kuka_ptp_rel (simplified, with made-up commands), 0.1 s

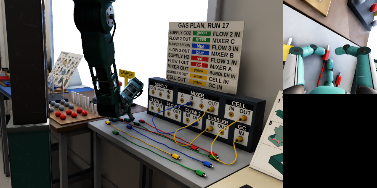R joints -53 16 89 38 -101 34, 283 443 11, 15 62 -77, 93 16 32, 31, tips 0 -23 136, 21 12 136, -21 12 136. Torso joints 725. Base. Camera -50 -882 456, 31 93 -22, 95 -31 3

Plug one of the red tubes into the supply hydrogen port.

GRIP(24.1)
SET_thumb({thumb_x 0.0, thumb_y 1.3, thumb_z 0.0})
SET_index({index_x -2.1, index_y -1.2, index_z 0.0})
SET_middle({middle_x 2.0, middle_y -1.2, middle_z 0.0})
